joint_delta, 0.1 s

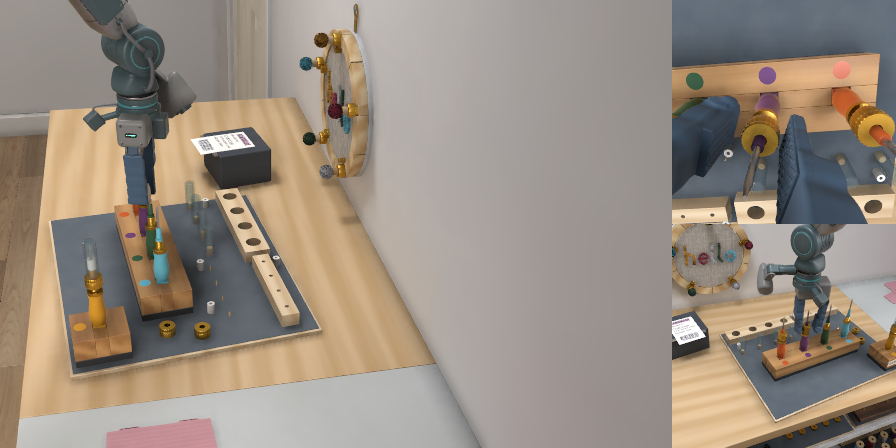R joints -35 37 109 0 33 42, 459 296 134, 0 0 -100, 12 99 0, 33. Torso joints 249. Base. Camera 625 -1000 822, 11 86 -51, 99 -10 4

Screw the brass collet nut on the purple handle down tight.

R498494513504492213500 B500500500
